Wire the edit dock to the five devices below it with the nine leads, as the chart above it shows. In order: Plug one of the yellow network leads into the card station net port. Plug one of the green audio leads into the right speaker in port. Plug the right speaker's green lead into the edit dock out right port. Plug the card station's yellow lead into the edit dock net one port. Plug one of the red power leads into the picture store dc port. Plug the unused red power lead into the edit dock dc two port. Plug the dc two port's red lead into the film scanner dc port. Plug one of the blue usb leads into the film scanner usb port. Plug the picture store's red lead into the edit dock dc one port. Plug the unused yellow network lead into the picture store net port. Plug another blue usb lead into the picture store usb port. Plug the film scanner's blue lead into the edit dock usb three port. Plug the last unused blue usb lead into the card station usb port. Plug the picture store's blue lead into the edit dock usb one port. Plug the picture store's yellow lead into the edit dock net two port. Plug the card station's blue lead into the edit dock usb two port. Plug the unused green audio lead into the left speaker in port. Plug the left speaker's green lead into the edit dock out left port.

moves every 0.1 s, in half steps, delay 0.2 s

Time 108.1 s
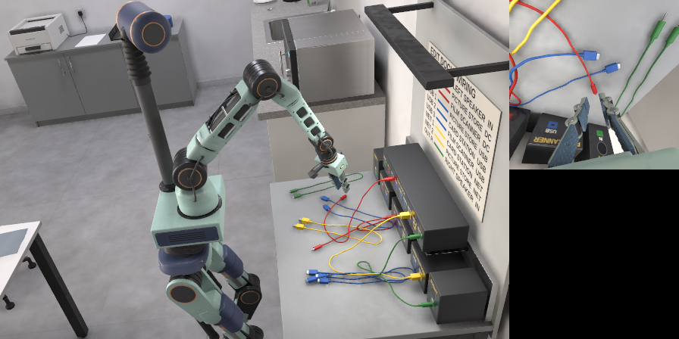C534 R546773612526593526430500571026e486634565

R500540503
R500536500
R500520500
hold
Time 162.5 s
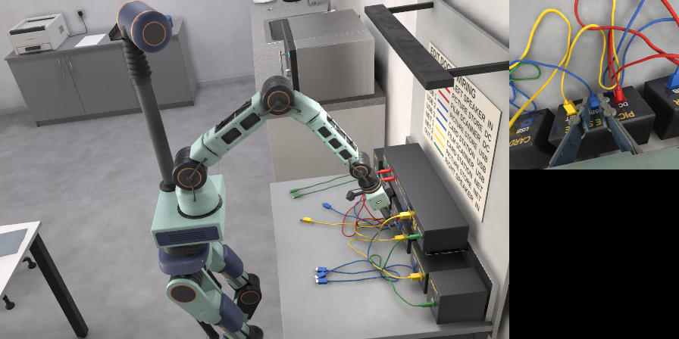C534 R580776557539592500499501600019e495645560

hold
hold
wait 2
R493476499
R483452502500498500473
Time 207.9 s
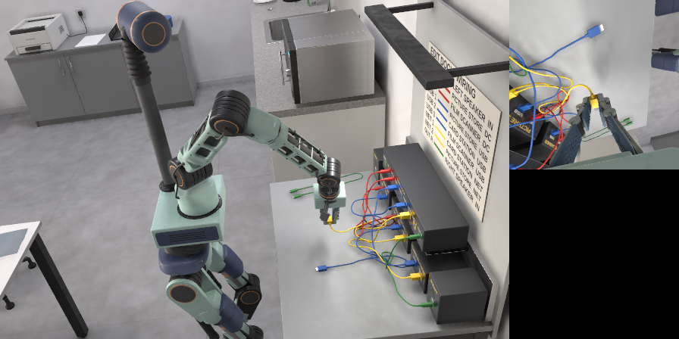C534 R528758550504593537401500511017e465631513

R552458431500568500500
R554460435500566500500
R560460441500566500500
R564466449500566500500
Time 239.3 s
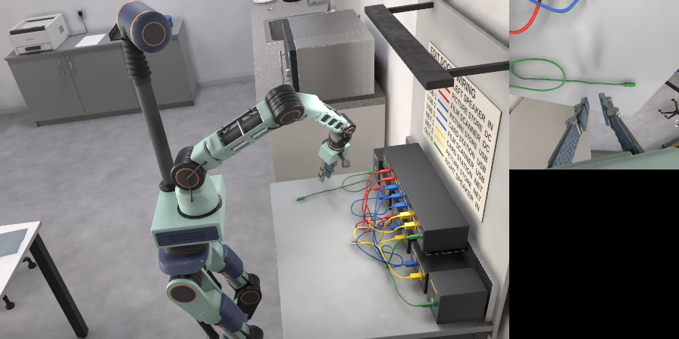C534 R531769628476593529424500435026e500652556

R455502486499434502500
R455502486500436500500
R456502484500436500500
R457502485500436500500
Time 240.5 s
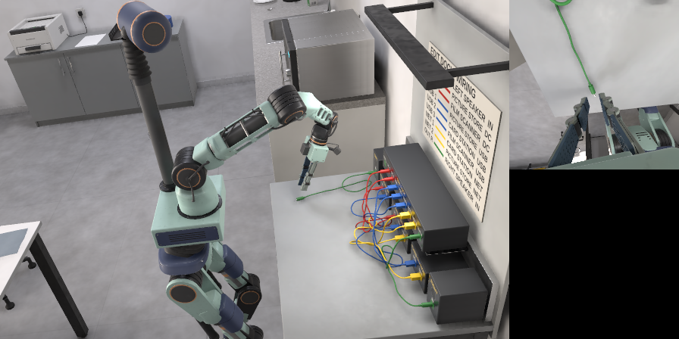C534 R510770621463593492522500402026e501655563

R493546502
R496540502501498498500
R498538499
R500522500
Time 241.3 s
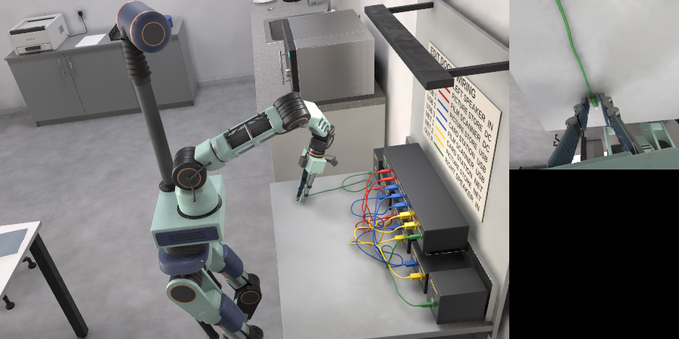C534 R508784621464593490527500404026e505663567

R500504500500500500490
R499504502500500500492
R499504502500500500494
R500504500500500500494
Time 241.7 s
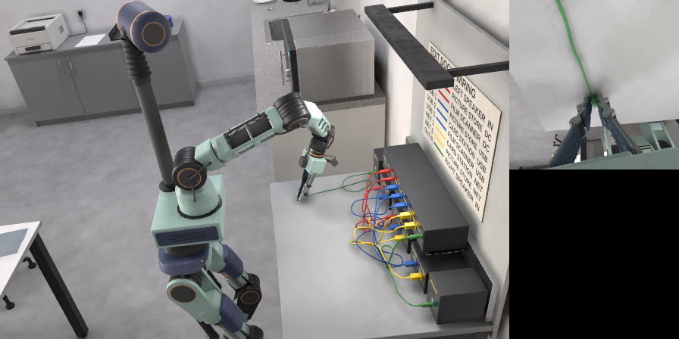C534 R508784621464593490527500404013e505663567

R500504500500500500494
hold
hold
R500476500
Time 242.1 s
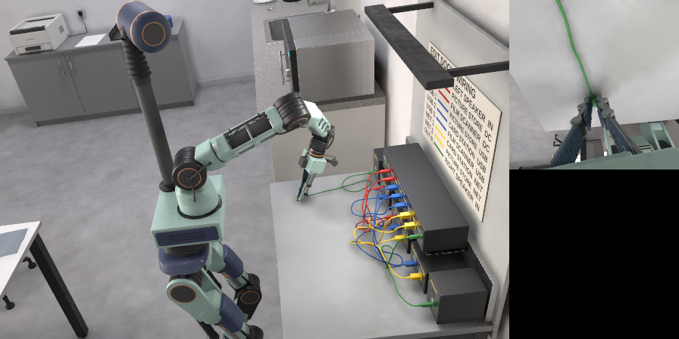C534 R508784621464593489527500404012e505663567

R500448500500502500500
R506432499500512500500
R514436496500526500500
R525454495500544503500
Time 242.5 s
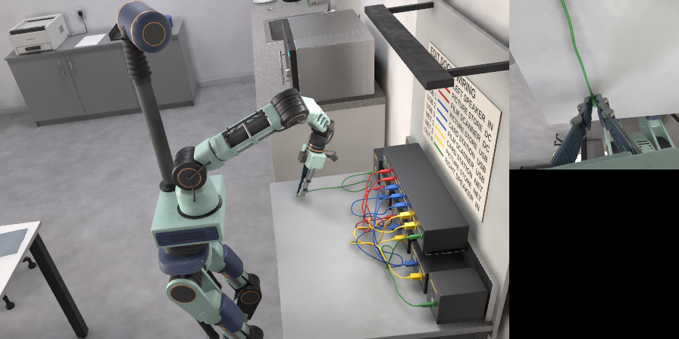C534 R508777621464593490526500403012e503660566

R535468493500560503500
R538478492502564501500
R538478492500566500500
R536478491500564500500
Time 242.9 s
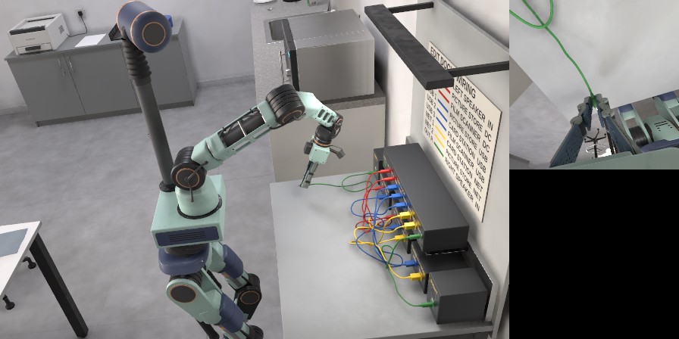C534 R514767620463593504489500401012e500653559

R537476489500564500500
R537478489500564500500
R538478492500566500500
R536478491502564501500
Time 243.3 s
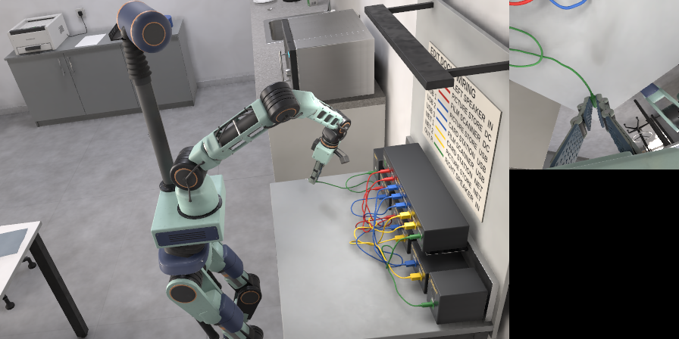C534 R522762618469593521443500418012e496647551

R537478489500564500500
R539478491500564500500
R539476491500566500500
R537478489500564500500
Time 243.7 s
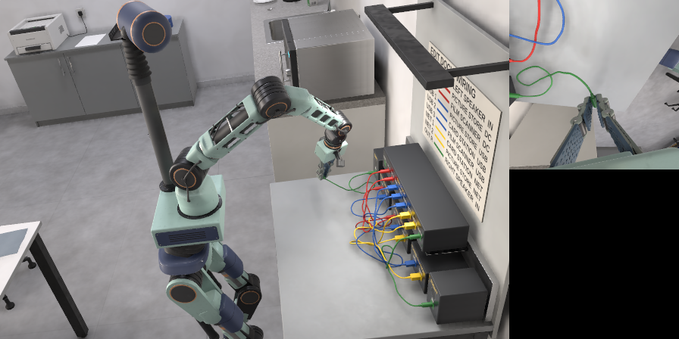C534 R530757616483593534411500455012e491640547

R537478489500564500500
R538478492500564500500
R537478489500564500500
R539478488500564500500
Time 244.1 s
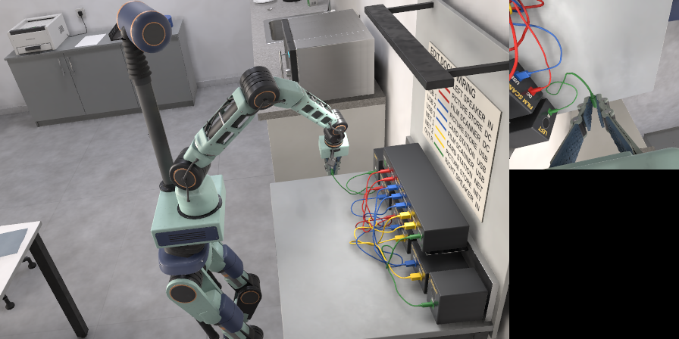C534 R539752614501592538400500503012e484632547

R537478489500564500500
R537478489498564499500
R537478489498566499500
R536476488498566499500
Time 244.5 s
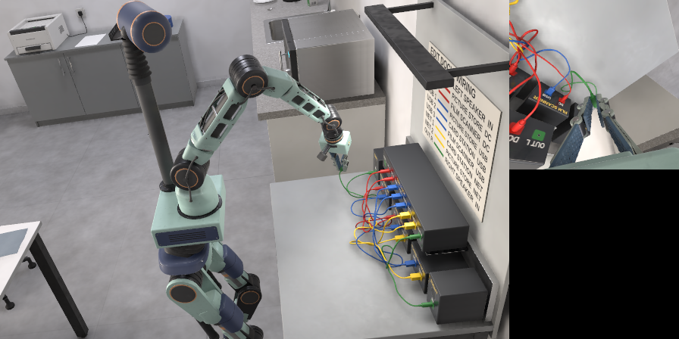C534 R547747611519592534414500550012e477626554

R537476487498564499500
R539478488500564500500
R537478489500566500500
R539480488498566499500
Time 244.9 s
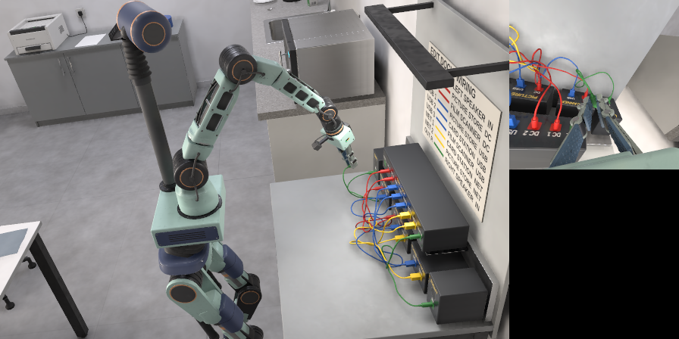C534 R554743609532592522443500582012e470622568

R540484489498562499500
R548500493498546499500
R548516496498526499500
R531516497
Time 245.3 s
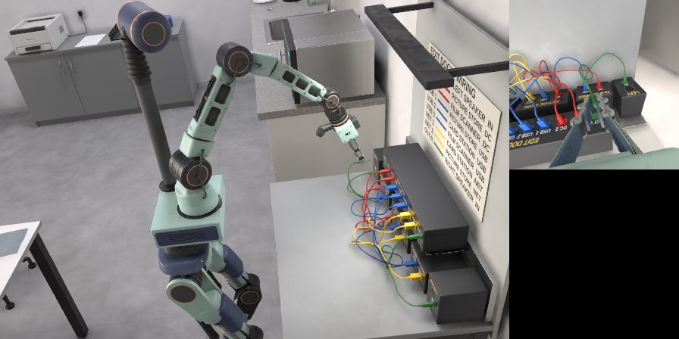C534 R564738607539592504492500600012e467623583

hold
hold
R498500499500500500500
R503500500
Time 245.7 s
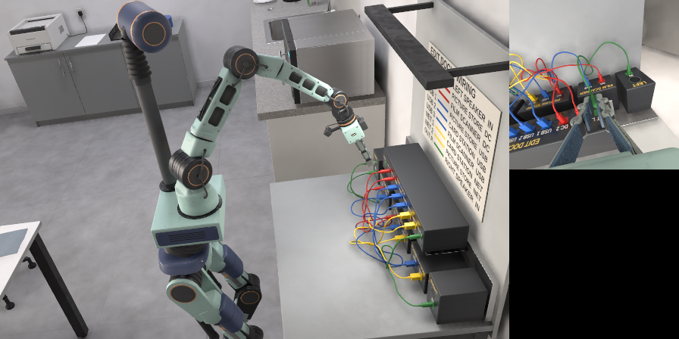C534 R570741606540592500499500600012e471628588

R516502500
R531506500500502503500
R531510500
R518508500
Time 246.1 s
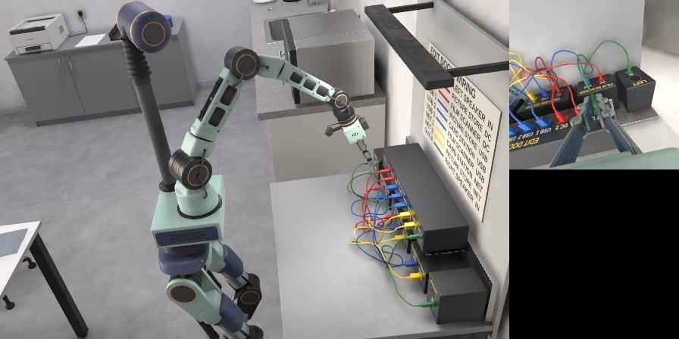C534 R572741606539592500499500600012e472628588

R510502501
R512500502
R517500501
R521498499
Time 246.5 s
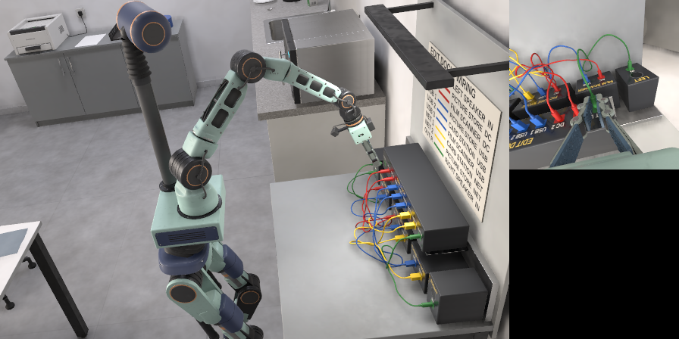C534 R576742606538592500500500600012e476632588

hold
R510498498
hold
hold
R514498499
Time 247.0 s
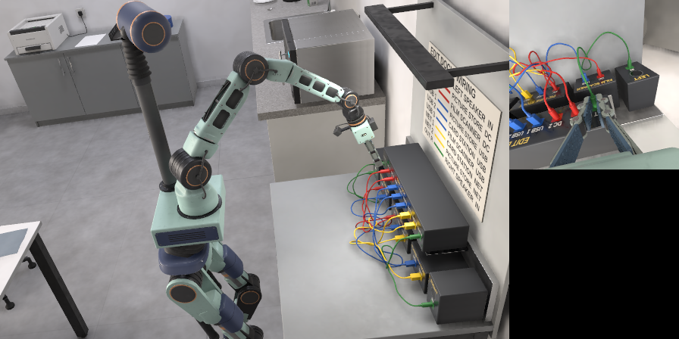C534 R578742606537593500500500600012e478633588

R521498499
R527498499
R530498499
R523498501
R521498499501500493500
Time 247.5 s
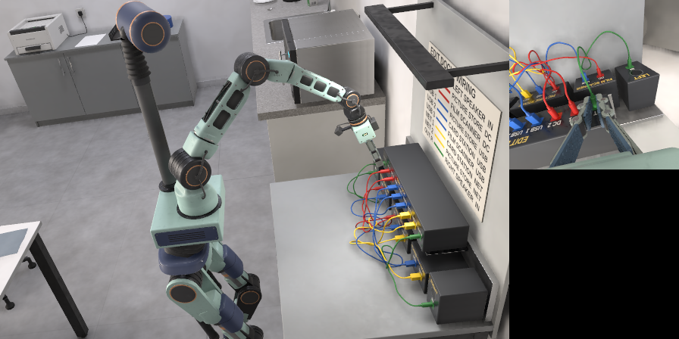C534 R578742606537593500500500600012e479635588

R513498500
R503498500
R500498500
R498498499
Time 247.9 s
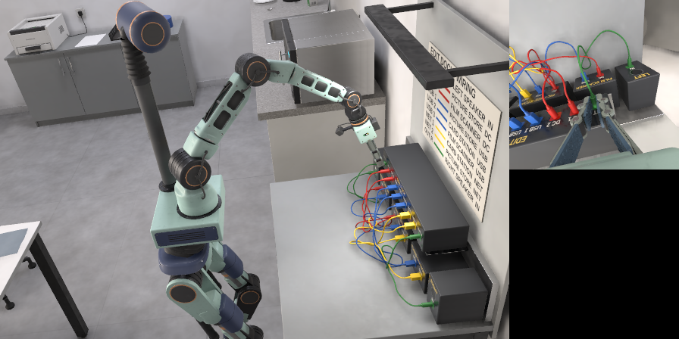C534 R579743606536593500500500600012e479635588

R498496499
hold
hold
R500498500500500500510
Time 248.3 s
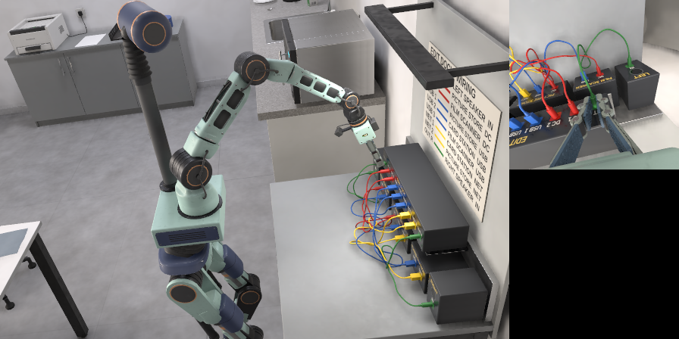C534 R579743606538592500500500600012e478634588

R500500500
hold
hold
hold
hold
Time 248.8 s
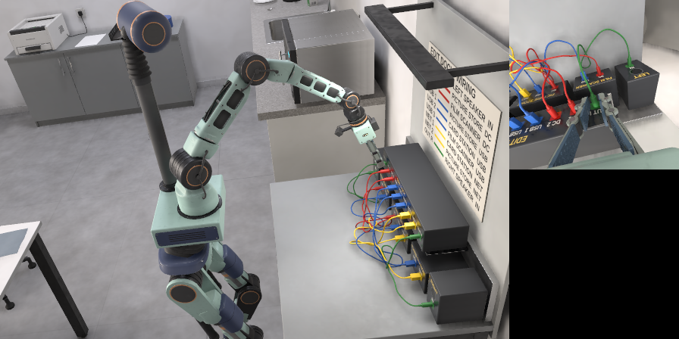C534 R579742606538592500500500600022e478634588

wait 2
R489478501
R474456499
R448442493500500497500
R430446484500500497538
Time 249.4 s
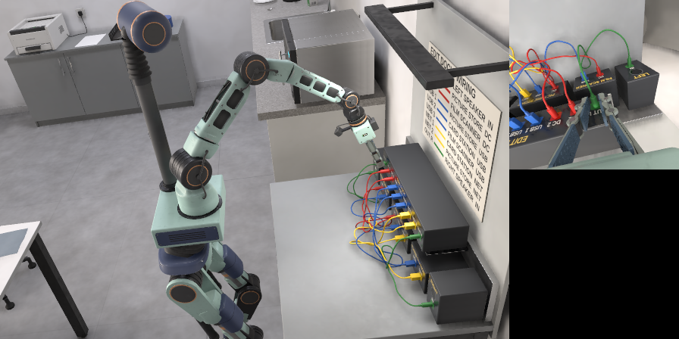C534 R578741606538592500500500600022e477633588

R435446459499500494500
R450446432498500493500
R460446417499500492500
R464448415501498490500
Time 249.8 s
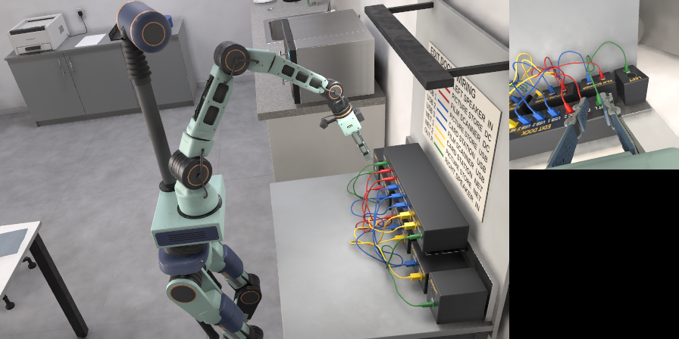C534 R566729602542591500499500600034e463621583

R465448414501498490500
R465450417499500492500
R471458429498500493500
R479468444499500494500
